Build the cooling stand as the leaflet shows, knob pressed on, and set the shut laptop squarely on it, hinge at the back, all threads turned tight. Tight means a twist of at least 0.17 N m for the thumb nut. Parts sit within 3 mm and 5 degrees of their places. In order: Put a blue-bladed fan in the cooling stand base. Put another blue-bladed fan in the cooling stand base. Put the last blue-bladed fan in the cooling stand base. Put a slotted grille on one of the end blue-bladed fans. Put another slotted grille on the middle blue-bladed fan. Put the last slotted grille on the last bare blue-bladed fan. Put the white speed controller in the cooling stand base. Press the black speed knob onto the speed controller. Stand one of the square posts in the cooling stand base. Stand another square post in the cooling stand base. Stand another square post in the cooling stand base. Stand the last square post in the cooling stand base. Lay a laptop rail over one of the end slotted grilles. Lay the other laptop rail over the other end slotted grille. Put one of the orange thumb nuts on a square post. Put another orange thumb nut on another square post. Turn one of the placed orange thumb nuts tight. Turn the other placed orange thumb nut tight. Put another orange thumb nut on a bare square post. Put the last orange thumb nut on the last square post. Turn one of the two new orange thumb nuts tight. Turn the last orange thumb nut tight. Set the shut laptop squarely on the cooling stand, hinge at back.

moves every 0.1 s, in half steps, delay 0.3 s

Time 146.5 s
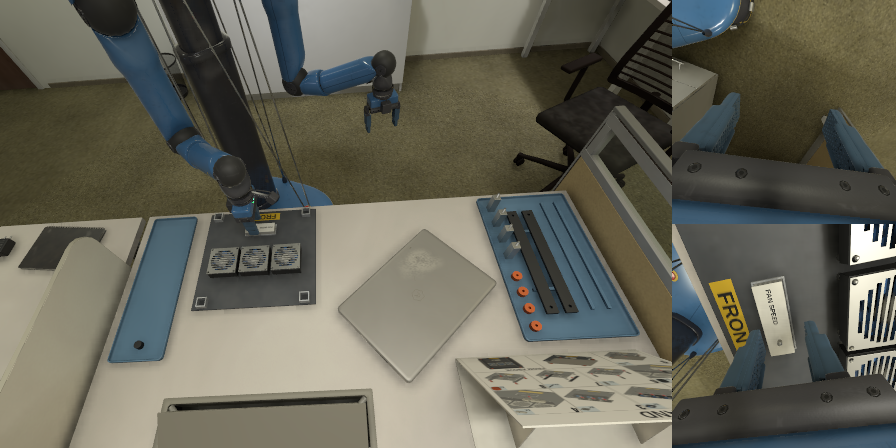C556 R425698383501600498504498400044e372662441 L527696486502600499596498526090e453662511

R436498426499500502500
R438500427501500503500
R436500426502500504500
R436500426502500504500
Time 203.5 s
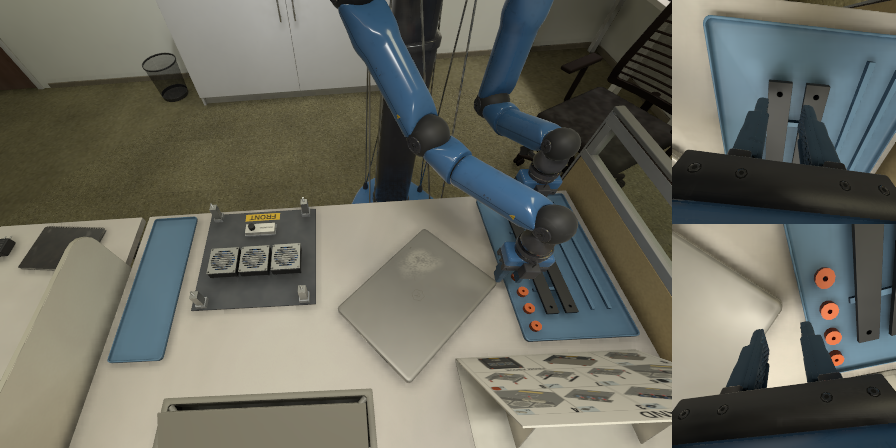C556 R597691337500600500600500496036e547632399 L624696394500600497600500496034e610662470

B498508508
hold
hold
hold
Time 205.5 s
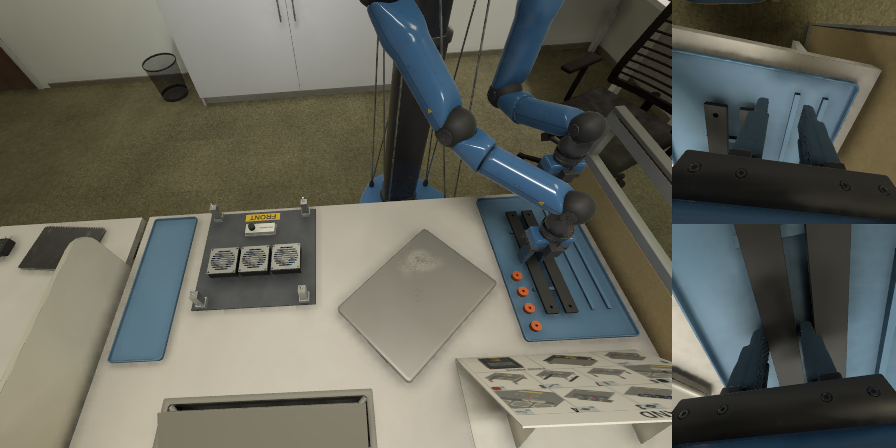C556 R621709357500600500600500504036e563637411 L640696405501600497600499504034e622662480

hold
hold
L500498500500500500503
hold
R500494500 L500500496
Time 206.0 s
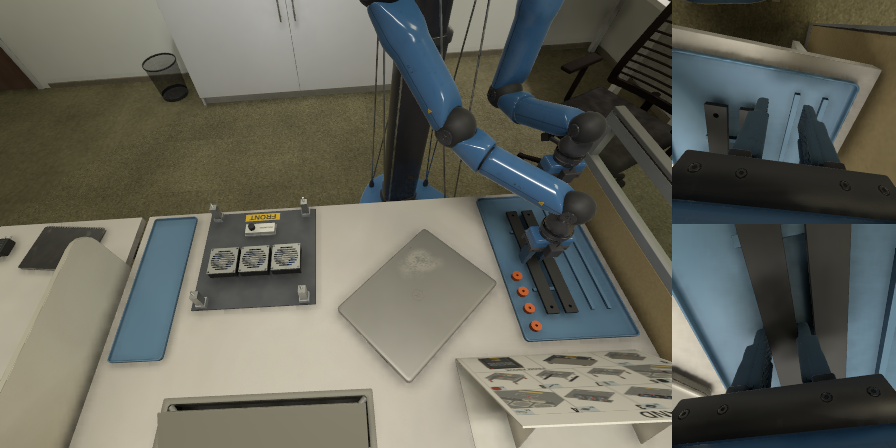C556 R621709357500600500600500504029e563637411 L640696405501600497600499504037e622662480

R496474500 L496498475
R488456497 L492496449
R459464490500496500500 L489494427
R428478484500494500500 L487492414
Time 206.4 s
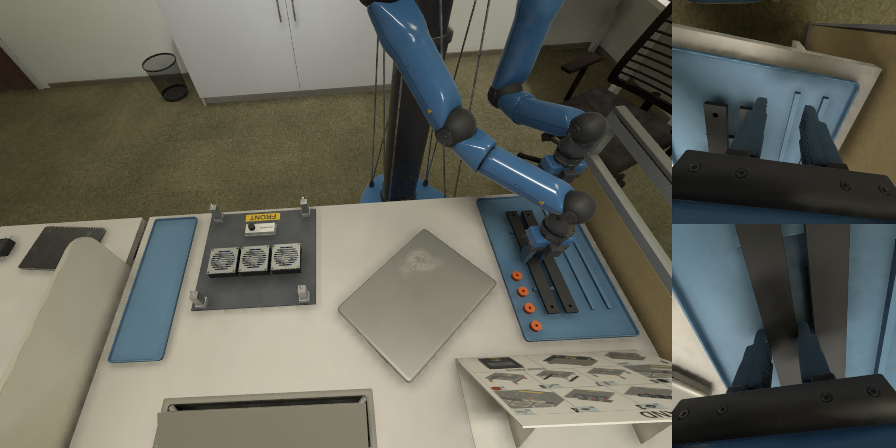C556 R621708357500600500600500504029e563637411 L640696404501600497600500504037e622662480

R412490481500492500500 L485492406502498501500
R406494478502490501500 L485492401
R404496479502492501500 L486490400502500501500
R405496480500492500500 L486490400
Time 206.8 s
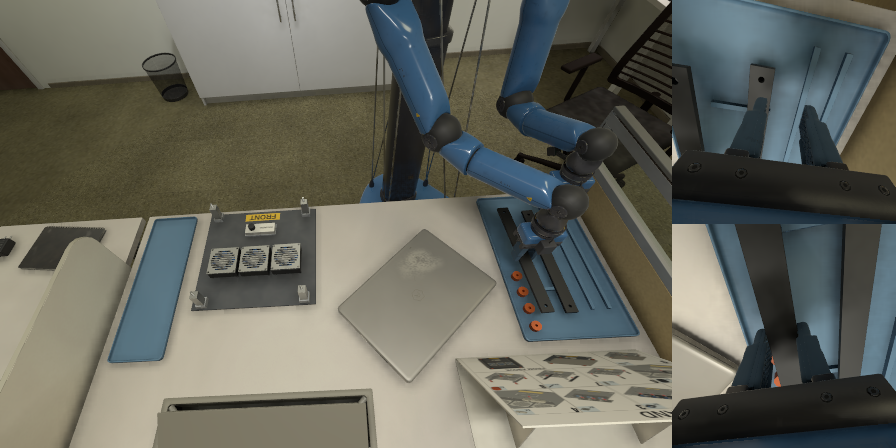C556 R609701354500600499600500507029e556642413 L638695387501600498600500504037e624661466

R405496480499492502500 L488490401
R404496479499492502500 L486492404500500500500
R404496479500490500500 L487492414
R405496480502490501500 L492492430
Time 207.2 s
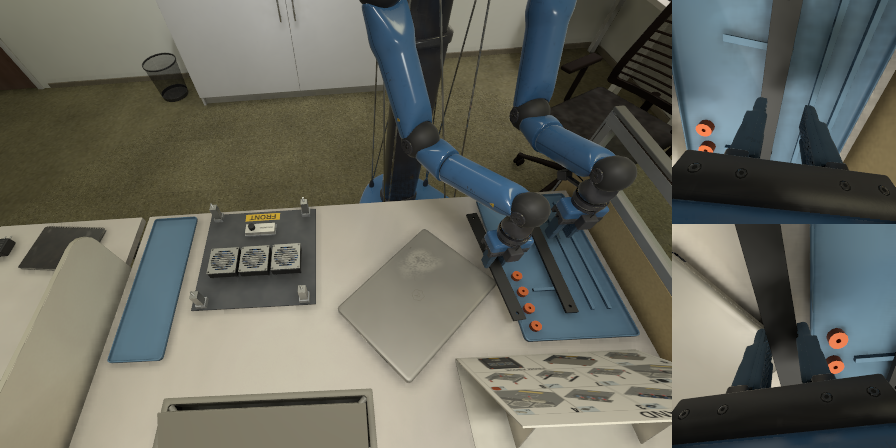C556 R588700350501600500599499514029e544649415 L635693364500600500600500505037e626655444

R406494478501492503500 L494496462
R406494478499492502500
R405494480500492500500
R404494482500492500500 L502498501
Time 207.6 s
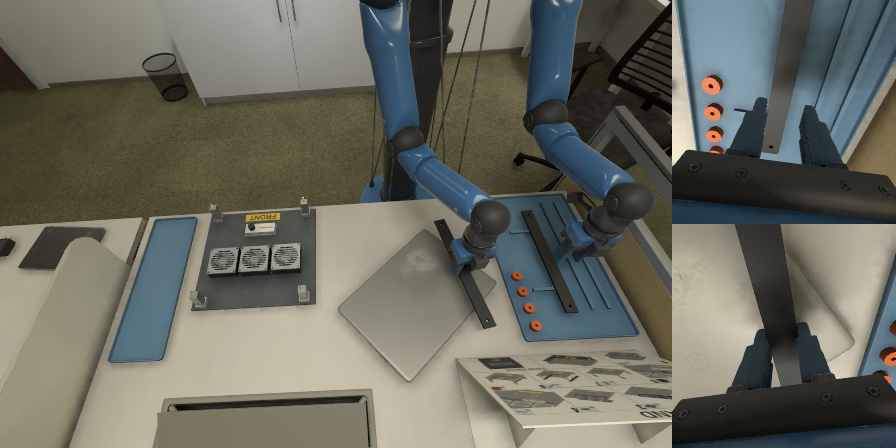C556 R567699345501600500598499522029e535652417 L633692347500600500600500505037e626645427

R405496480499492502500 L500500500500498500500
R405496477499492502500 L500500500
R405494477500492500500
R405494480500492500500
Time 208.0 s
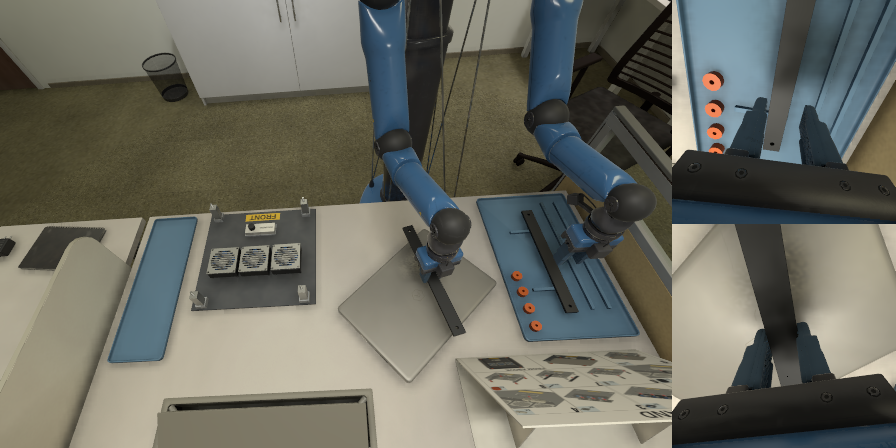C556 R545698340501600500596499528029e527653416 L633692347500600500600500505037e626644426

R405494480499490502500
R406494478499490502500
R406494478499492502500
R408494479499492502500
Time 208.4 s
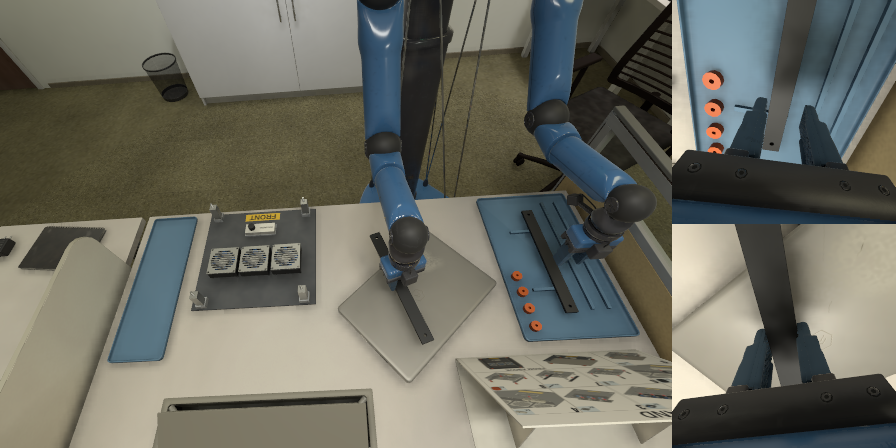C556 R524698335501600500594499534029e520653414 L633692346500600500600500505037e626644425

R419494483500494500500
R435496488502494501500
R463496492
hold
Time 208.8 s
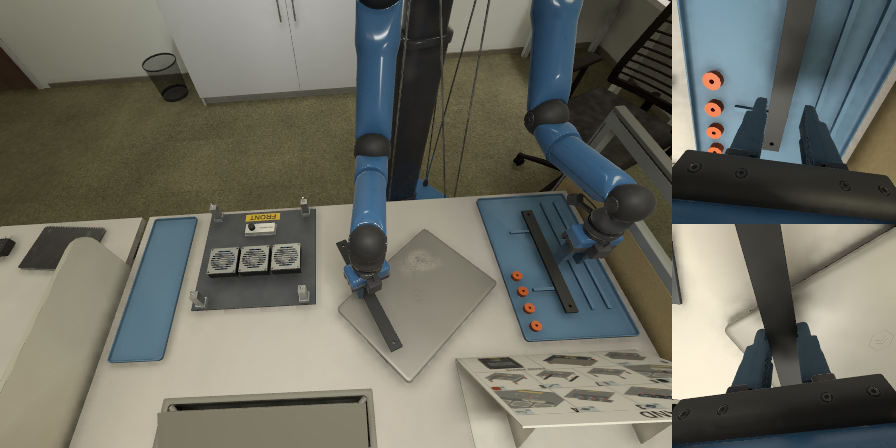C556 R503696330500600500591500541029e513650409 L633692346500600500600500505037e626644425

R500498500
hold
L500502504
L497520529500502500500
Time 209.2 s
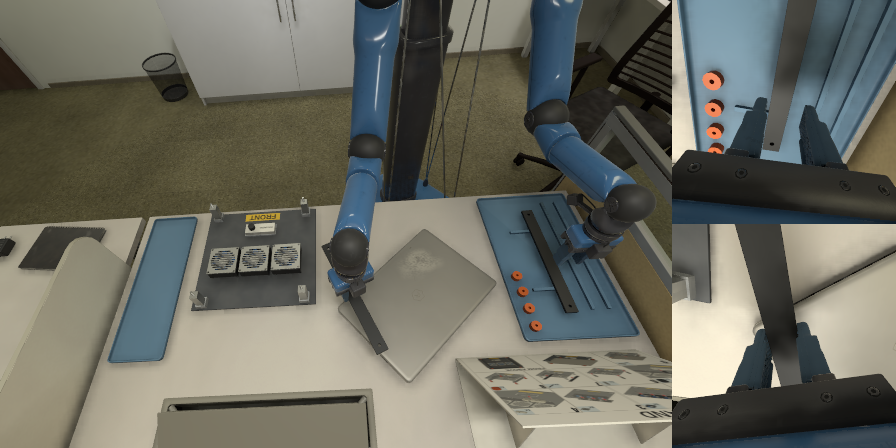C556 R497696329500600500591500542029e509648407 L633692347500600500600500505037e626644425

L495540553500504500500
L496548551
L500548537
L501546519
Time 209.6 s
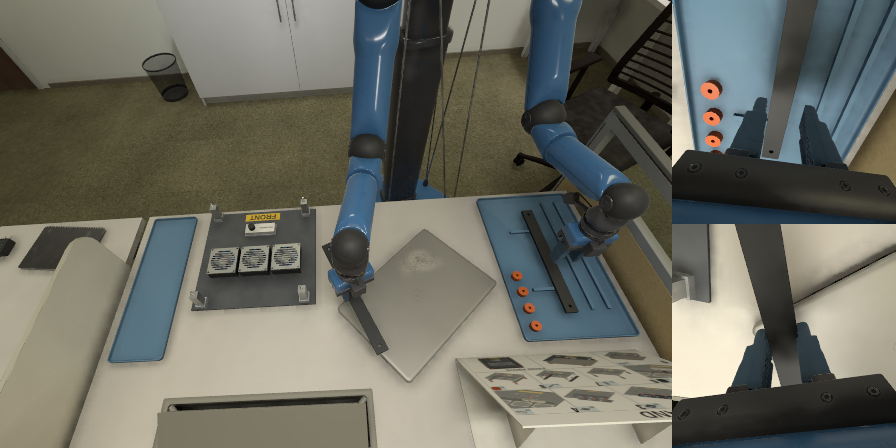C556 R497696328500600500591500542029e509648407 L632695351500600500600500504037e626646428

L500542504
L500530500
L500518500
hold
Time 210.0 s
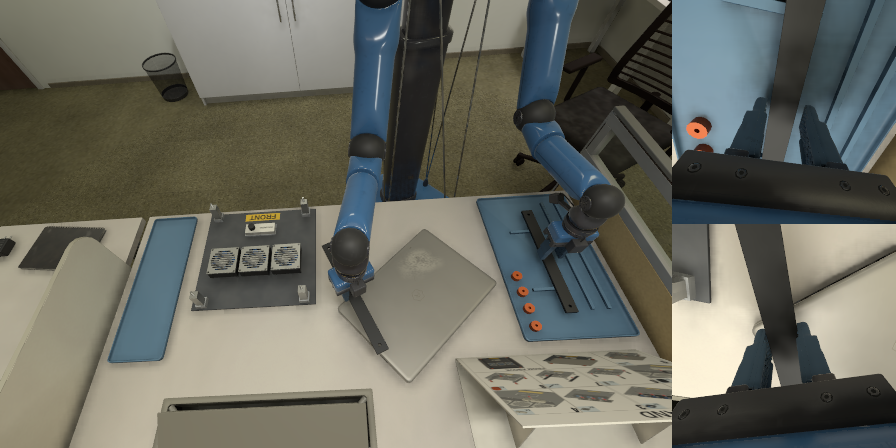C556 R497696329500600500591500542029e509648407 L632706357500600500600500504037e625651437

hold
L500500500
hold
L500500500500500500463
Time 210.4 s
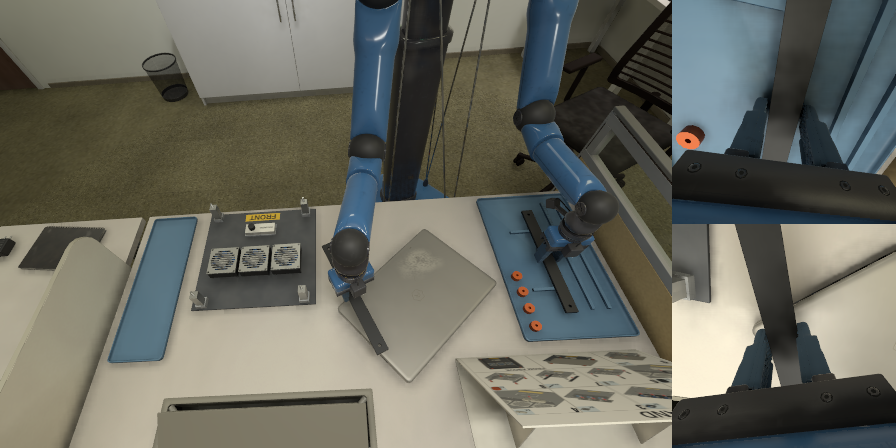C556 R497696329500600500591500542029e509648407 L632709357500600500600500504037e625652437

hold
hold
hold
hold
hold
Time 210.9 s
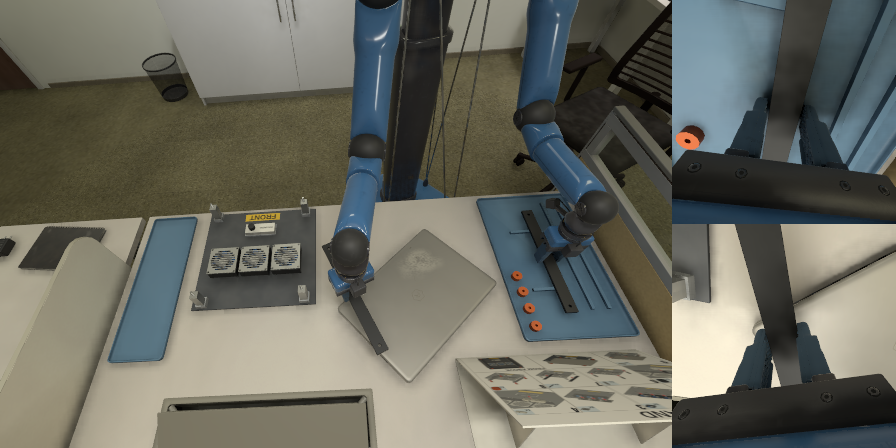C556 R497696329500600500591500542029e509648407 L632709357500600500600500504037e625652437

R502496501 L497494501
R505478503 L490476501500498500500
R510460506 L479460500500496500500
R512450507 L454466499500494500500
R512452507 L428482500500490500500
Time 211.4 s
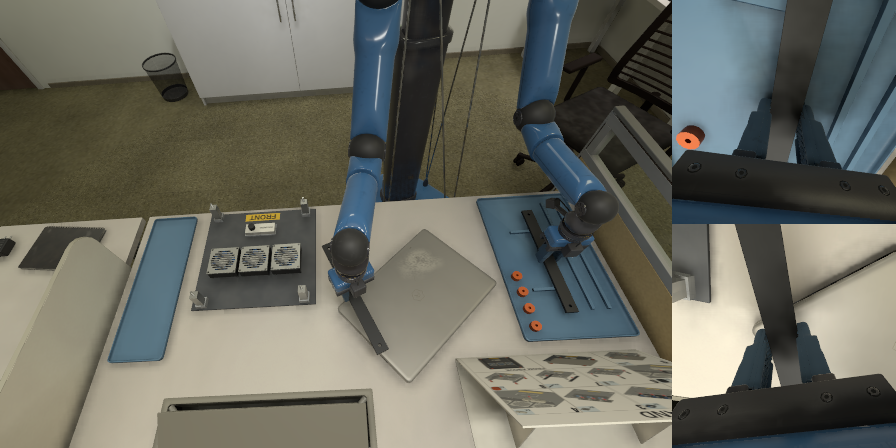C556 R497696329500600500591500542029e509648407 L632709357500600500600500504029e625652437

R509470505 L422490499500488500500
L432494498499490502500
L461496500
R500498500 L488498500
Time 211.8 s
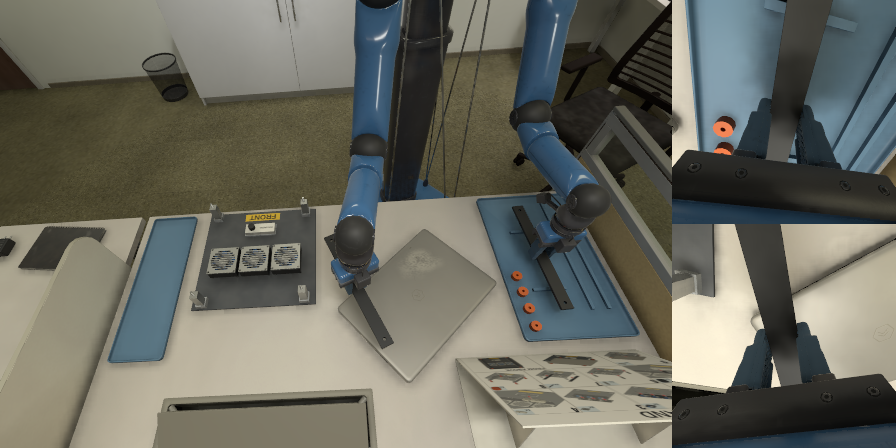C556 R499686330500600500591500542029e510648406 L622703357500600500600500509029e622651437

hold
hold
hold
hold
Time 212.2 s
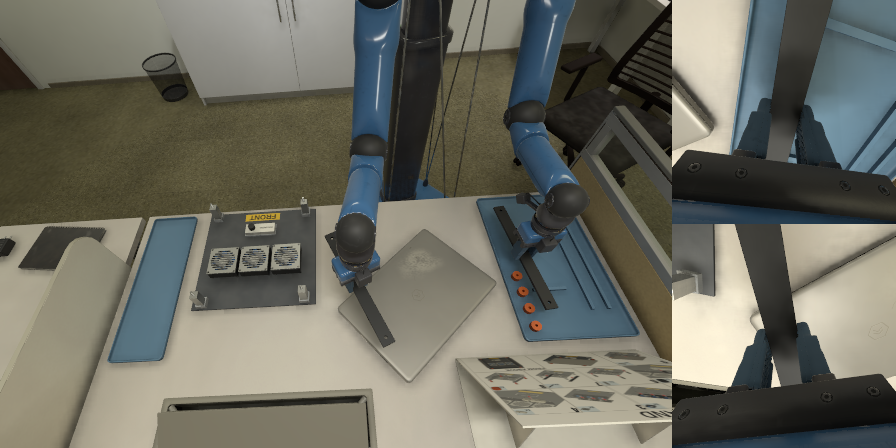C556 R500685330500600500591500542029e510648406 L612702357500600500599500513029e619651436

B500497497
B500488486
B500476472
B500465460
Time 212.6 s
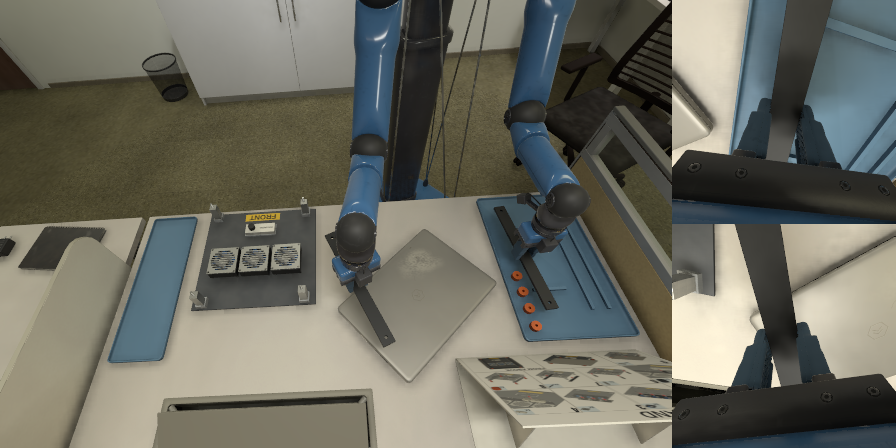C556 R500685330500600500591500542029e510648406 L613702357500600500599501513029e619651436

R487506499499500497500 B499457450
R491504499 B499451442
L496498502501500498500 B498448438
B498449439
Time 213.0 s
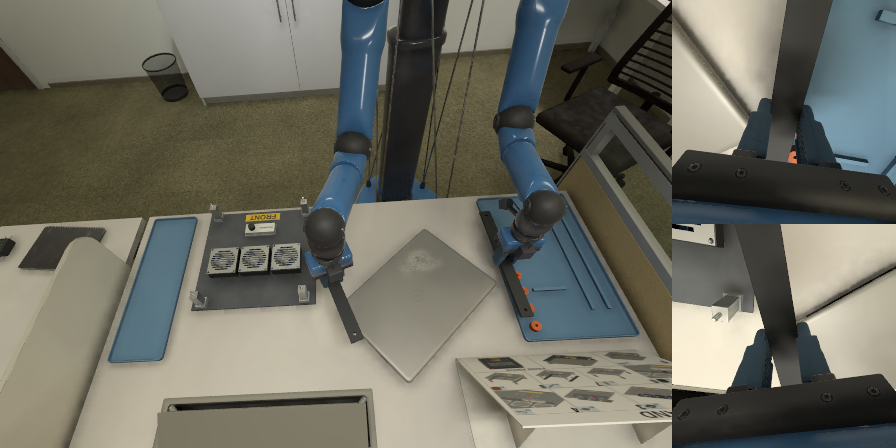C556 R479685334499600500594501535029e495648409 L594702351499600499600501506029e605651430

B498453444
L503496502 B499459451
B500468461
R504496500 B500479475
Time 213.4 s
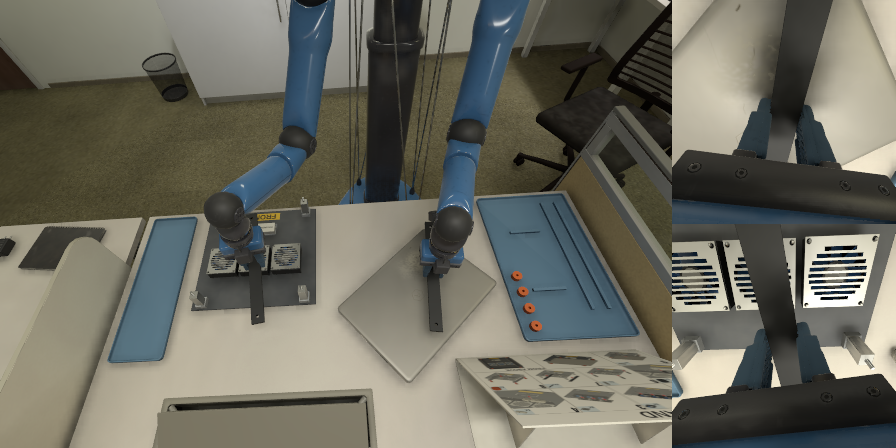C556 R429686348500600500599500517029e459648419 L545702344500600500599500487029e572651419

B500491489
hold
hold
hold
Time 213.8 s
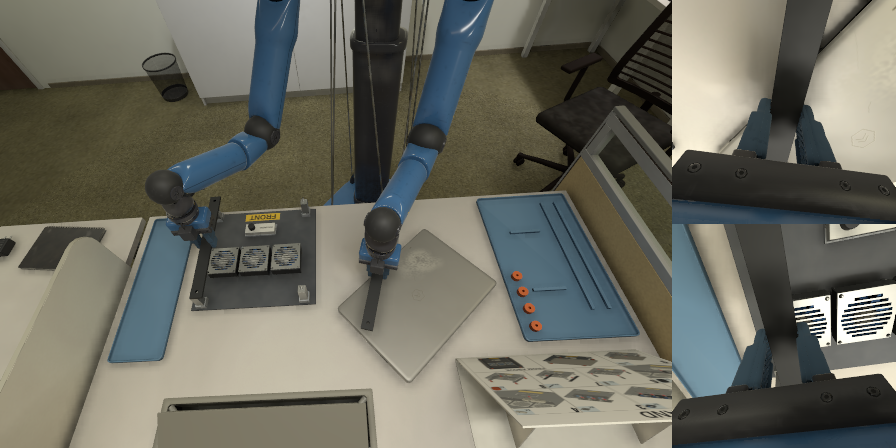C556 R398686363501600500600499505029e438648430 L513702345501600500597499475029e549651416

hold
hold
hold
hold
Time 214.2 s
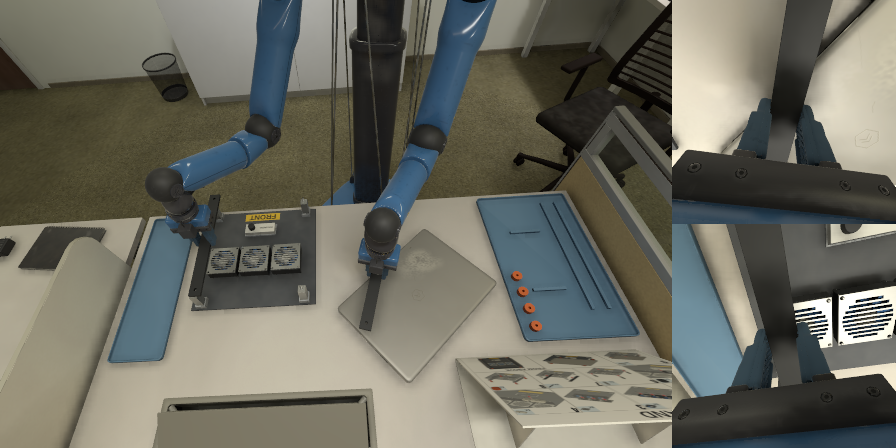C556 R399685363500600500600500505029e437648430 L514702345499600500597501475029e549651416

hold
hold
R509490501496500502500 L482488508500496500500
R513484501 L459476515500494500500
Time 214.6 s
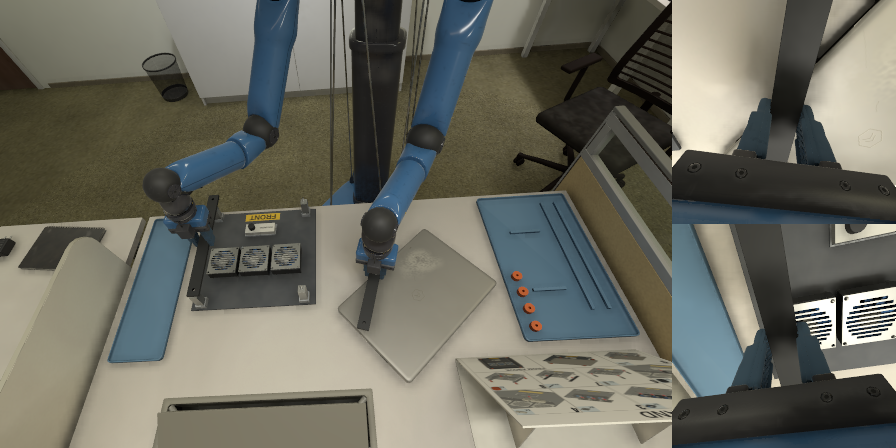C556 R398685363500600500600500505029e437648430 L513702345500600500597500475029e549651416

R510498503 L443470523500492500500
R505516503504500498500 L434470526500490500500
R502518501 L428468528500488500500
R500508500 L423464529500488500500
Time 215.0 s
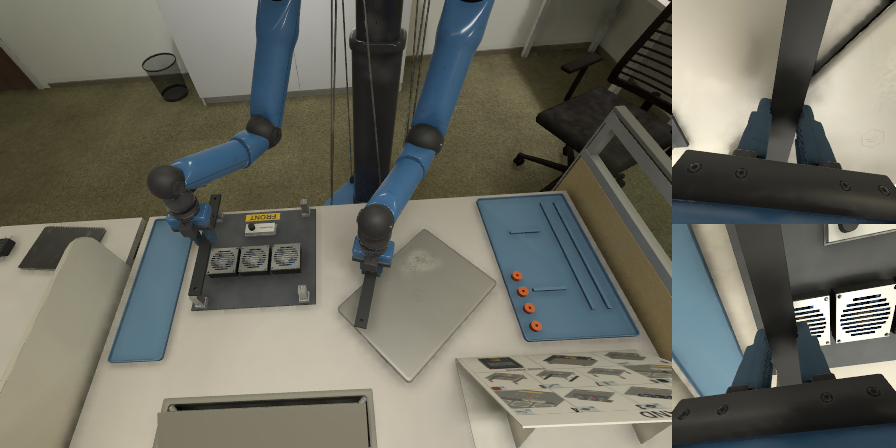C556 R400683363499600498600501505029e438649431 L509700347500600500597500477029e547651416

L420464530500488500500
R500500500 L422464531502488501500
L422468531502488501500
L419472532500488500500
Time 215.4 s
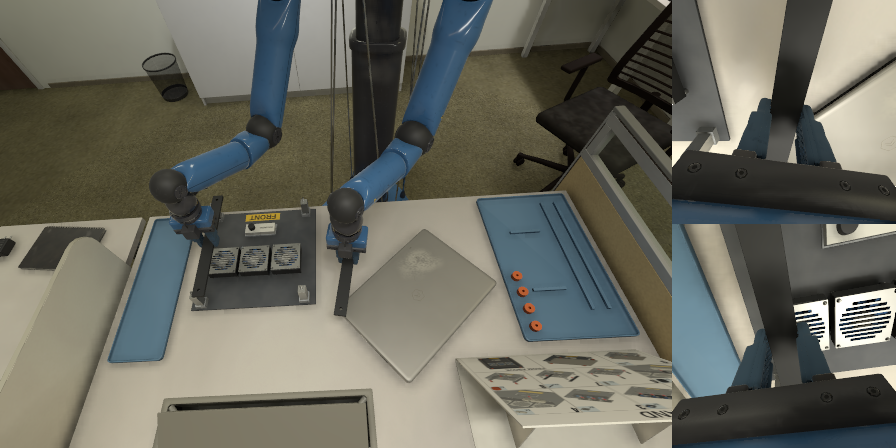C556 R401686363500600500600500505029e439649431 L493692353500600500599500486029e539648416

L417480531500488500500
L420484530499488502500
L428488528499488502500
L443492523500492500500
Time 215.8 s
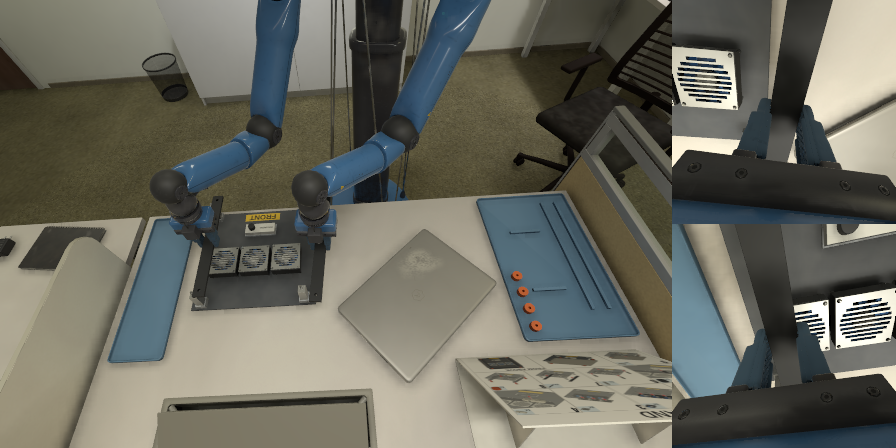C556 R401687363500600500600500505029e439649431 L475686359501600500600499495029e529643415

L470504512500496500500
L491516504
R502498501 L500518500
L503510499
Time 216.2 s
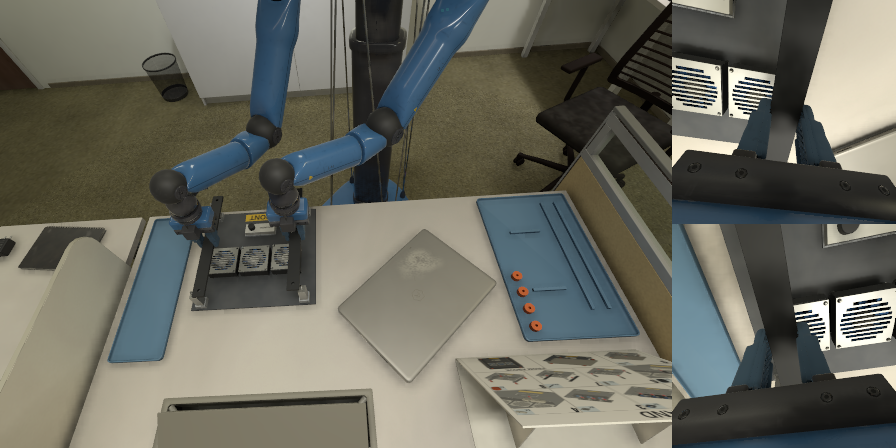C556 R401687363500600500600500505029e439649431 L459683365501600500600499504029e520637415

L502502501
hold
hold
hold
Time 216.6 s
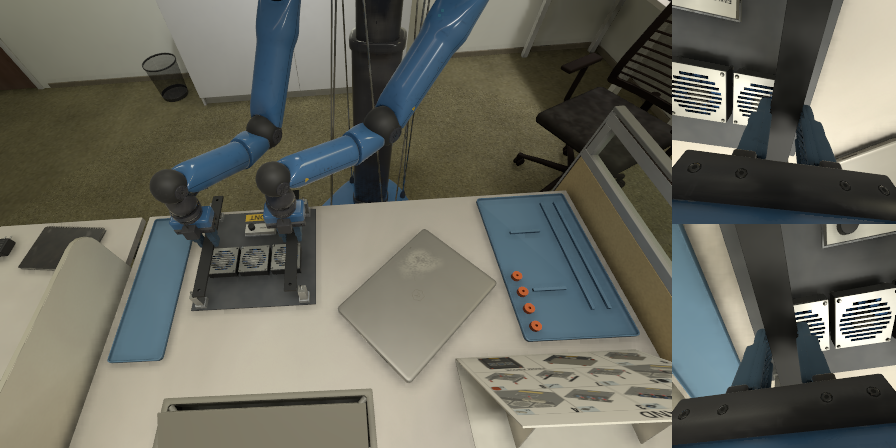C556 R401687363500600500600500505029e439649431 L458687366500600500600500504029e519637416

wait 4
R486500504500502500500 L521506503502500501500
R472504505 L540510507
R467504504 L529512505
R470504504 L508510502
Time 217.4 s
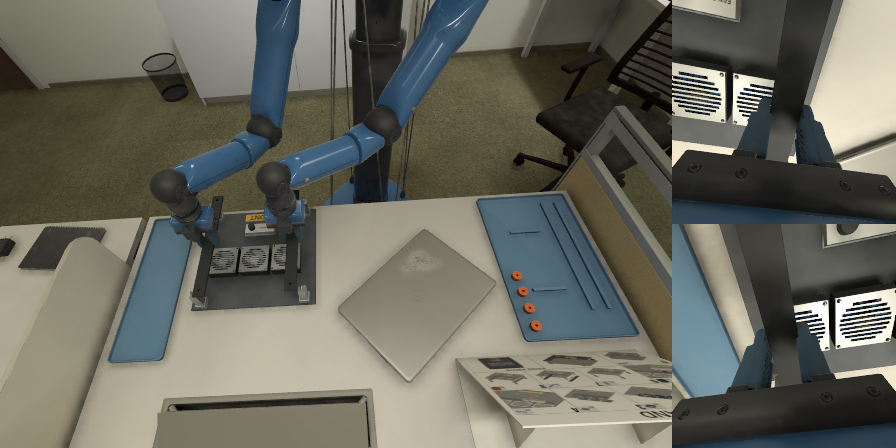C556 R401687363500600500600500505029e439649431 L458687366500600500600500504029e519637416

R480506502 L499510502
R493510500 L499512502
R500510500 L502516501
R502512501 L502518501
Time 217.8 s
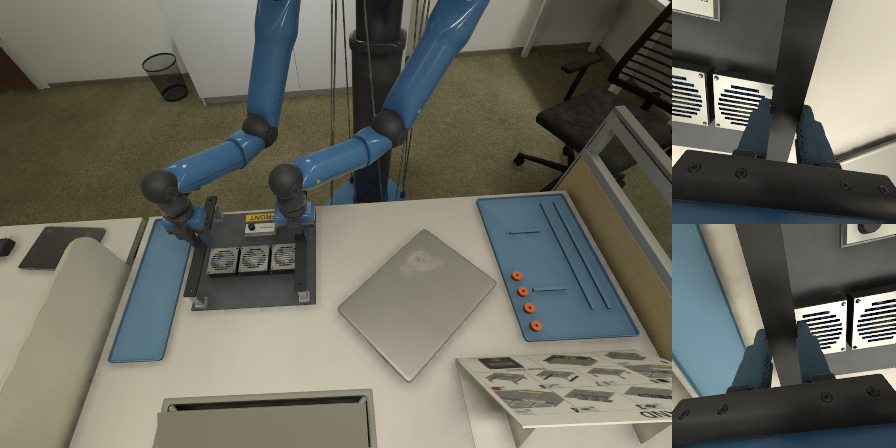C556 R394688364500600500600500504029e436648430 L463689367500600501600500504029e524641417

R502516501 L501520498
R500518500 L501522498
R500518500
R500516500
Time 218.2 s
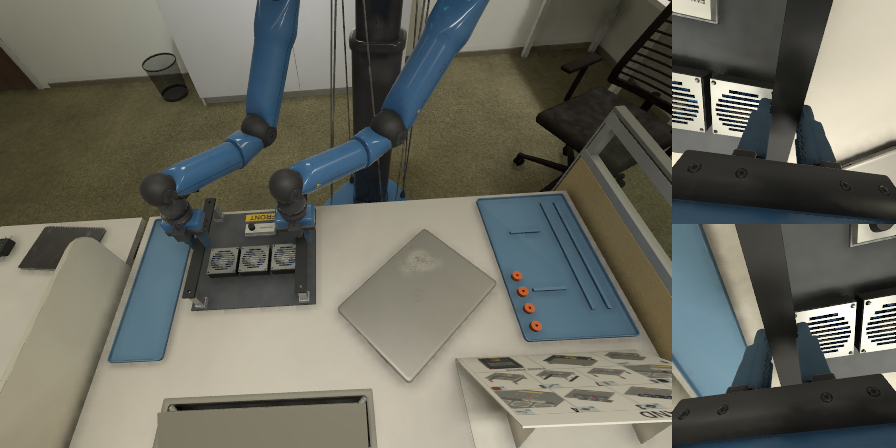C556 R393690364500600500600500504029e435648430 L463692367500600503600500504029e524641417

R499510497
hold
hold
L502498501
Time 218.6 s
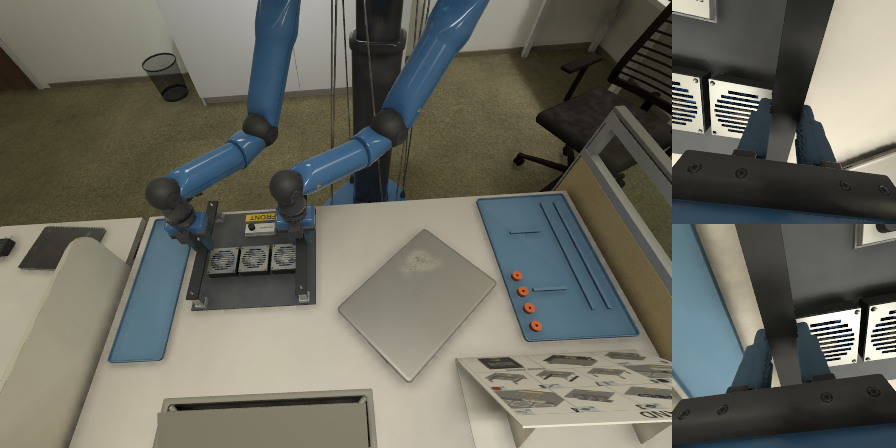C556 R394694365500600500600500504029e436648431 L463693367500600502600500505029e524641417

L498480499
L478458494
L463450492
L472476496498500499500
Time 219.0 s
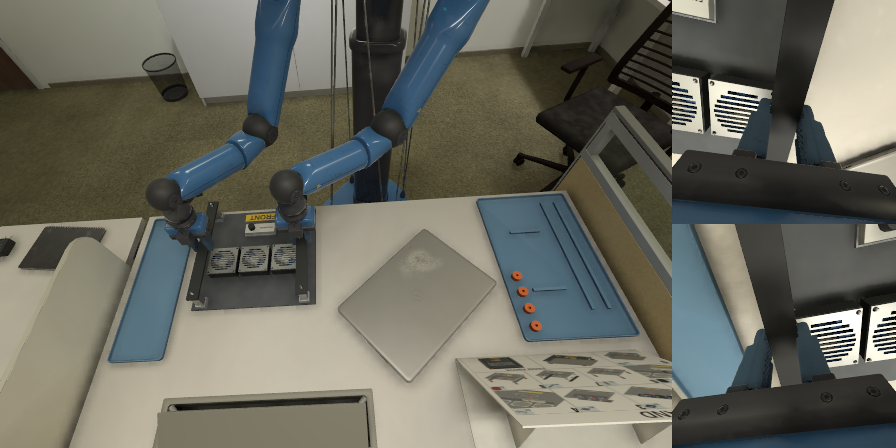C556 R393695364500600500600500504029e436649431 L463692367500600502600500505029e524641417

L491506499
L500512500
hold
hold
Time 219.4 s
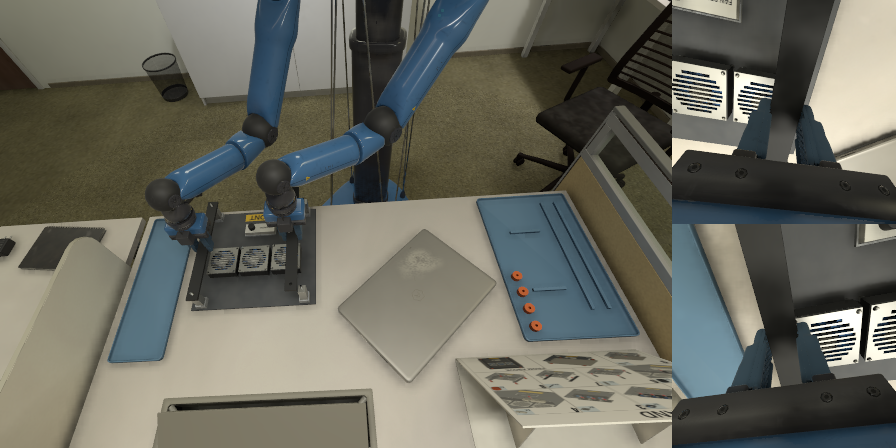C556 R393695364500600500600500504029e436649431 L458685366500600500600500504029e519637416

hold
L520506505
L540512507
L529512505
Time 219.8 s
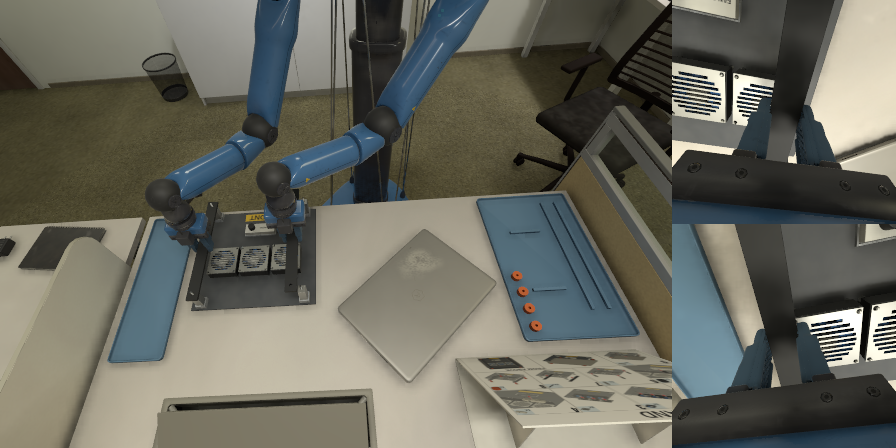C556 R393695364500600500600500504029e436649431 L458687366500600500600500504029e519637416

L509510501
L500510500
L500512500
L500516500
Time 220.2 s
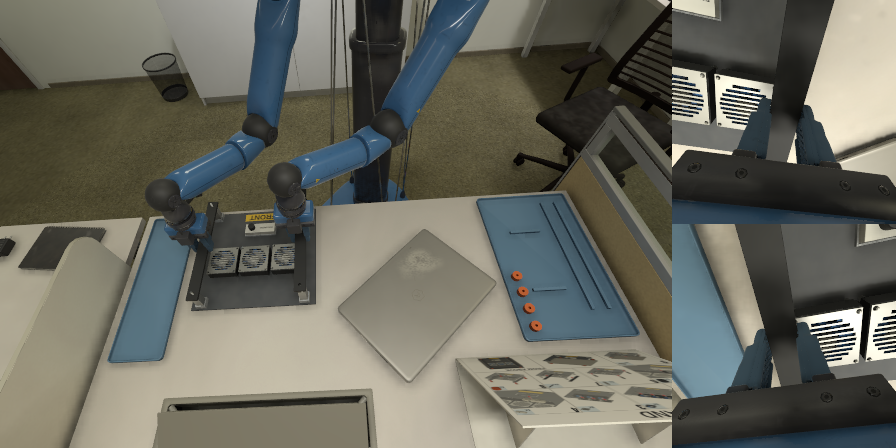C556 R393695364500600500600500504029e436649431 L463689367500600500600500505029e524641418

L500518500
L500518500
L499516502
L501510503502500501500
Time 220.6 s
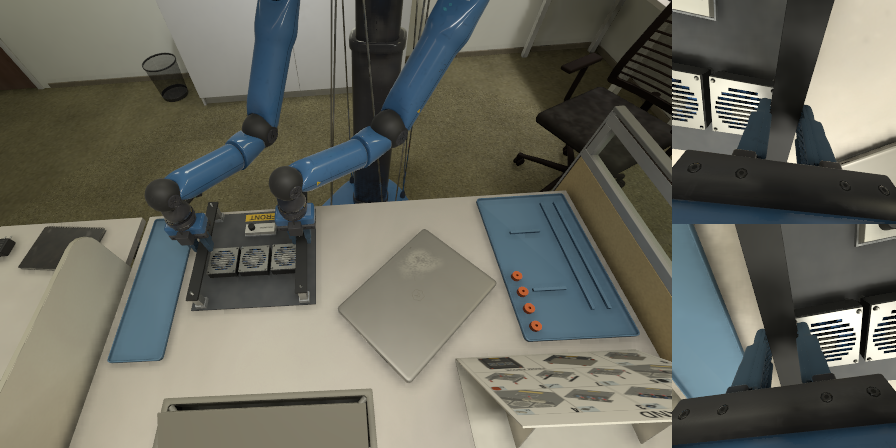C556 R393695364500600500600500504029e436648431 L463692367500600500600500504029e524641418

L501506503
hold
hold
R500502500500500500510 L501506503507500500510
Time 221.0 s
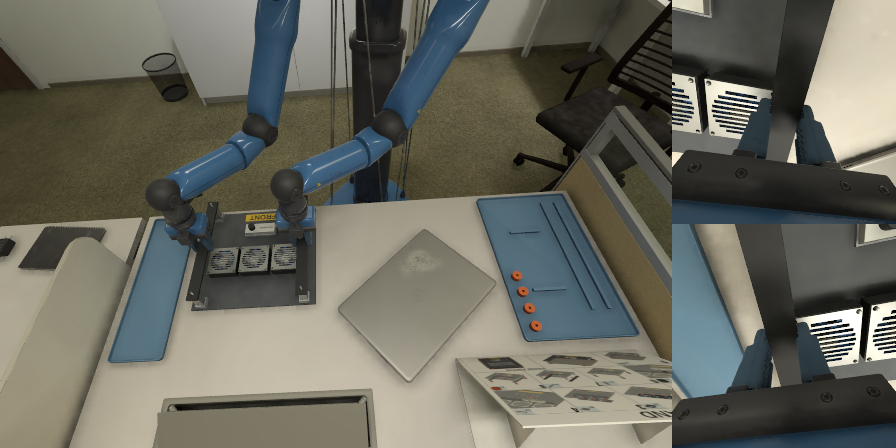C556 R393695364500600500600500504029e436648431 L463694367500600498600500505029e524642419

R500500500500500500509 L501506503507500500509
hold
L502502501504500500500
hold
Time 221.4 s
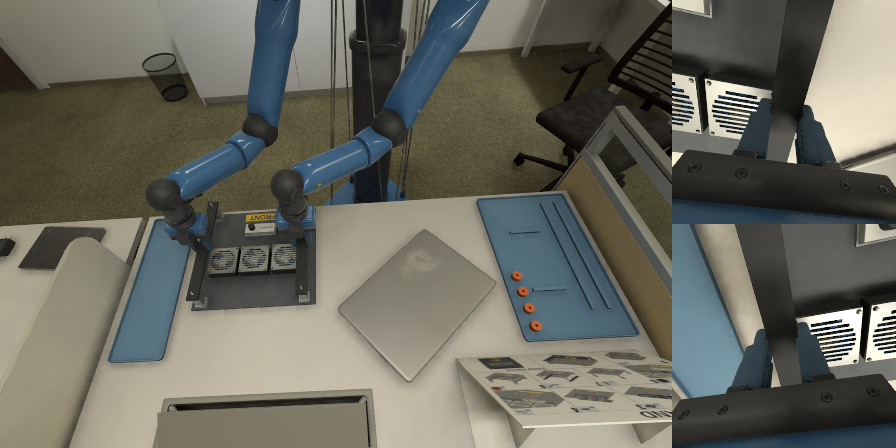C556 R394695364500600500600500504029e436648431 L463695367500600498600500505030e524642419

hold
R502486501500502500500 L502484501
R503464499 L504460500500498500500
R523456492500512500500 L525456501500482500500
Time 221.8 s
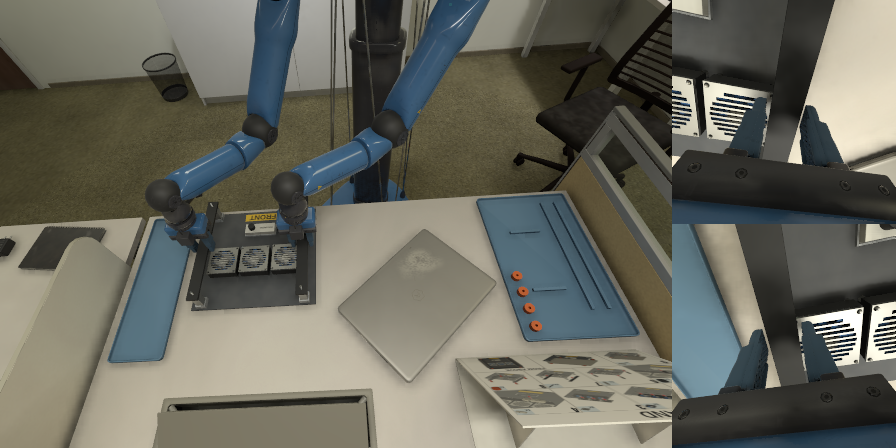C556 R393695364500600500600500504038e436649431 L463695367500600500600500505038e524642418

R553468484500528500500 L561472503500460500500
R578484478500538500500 L589492505500444500500
R589490473500544500500 L601504505500438500500
R594494473500548500500 L604512505501434498500
